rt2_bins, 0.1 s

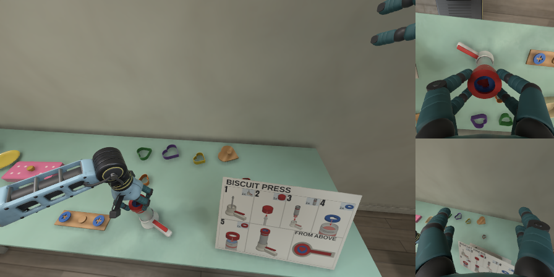R 402 -300 683, 83 23 -50, 22 -97 -9, 112, tips 19 -66 131, 19 66 131, -19 66 131, -19 -66 131. L 372 243 178, 0 0 -100, 1 100 0, 38, tips 19 27 130, 19 -28 131, -19 -28 131, -19 27 130. Base. Head 0 45. Camera 133 -1 731, 71 0 -71, 0 -100 0

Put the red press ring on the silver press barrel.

0 128 128 128 128 128 128 0 128 128 128 128 128 128 128 128 128 128 128 128 128 128 127 128 128 86 202 128 128 128 128 128 128 128 128 128 128 128 128 128 128 128 128 128
